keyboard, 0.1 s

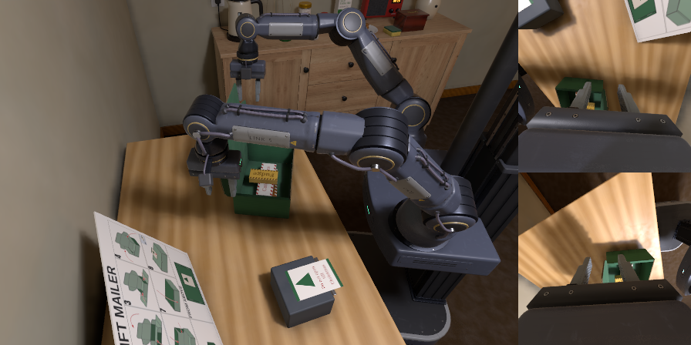R -41 554 975, 0 99 -12, 99 -2 -13, 49. L -97 554 533, 3 99 12, -99 2 13, 49. Base. Camera 758, -1 68 73, 100 1 0

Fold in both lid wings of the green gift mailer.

R> a2 s18 x5 L> d2 w18 x5
